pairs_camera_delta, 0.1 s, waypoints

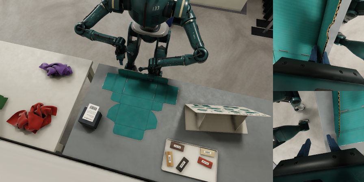R -107 -236 1437, 2 42 91, -25 88 -40, 55. L 112 -96 1429, 0 42 91, 24 -88 40, 10. Base. Camera 1289, -1 -42 -91

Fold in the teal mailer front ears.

R: position x=-4 y=+17 z=+36 rotation rx=-0.9 ry=+0.0 rz=+0.0 | L: position x=+1 y=-1 z=+0 rotation rx=-0.1 ry=-0.1 rz=+0.0 grip=-10 | base forward=+1 left=+0 turn_left=+0.0
